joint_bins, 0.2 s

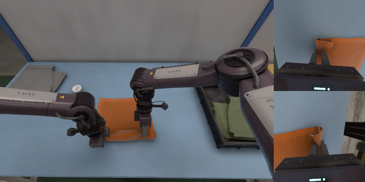R joints 92 6 -121 77 -70 32 66, 401 -33 40, -44 -1 -90, -90 -5 44, 12. L joints 91 42 -119 121 -63 -23 78, 381 158 32, 16 1 -99, 99 5 17, 14. Torso joints 759. Base. Head 0 49. Camera 134 1 647, 66 0 -75, 0 -100 0

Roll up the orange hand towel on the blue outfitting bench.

126 120 123 112 125 139 118 23 128 128 128 127 128 130 128 27 128 128 128 128 128 128
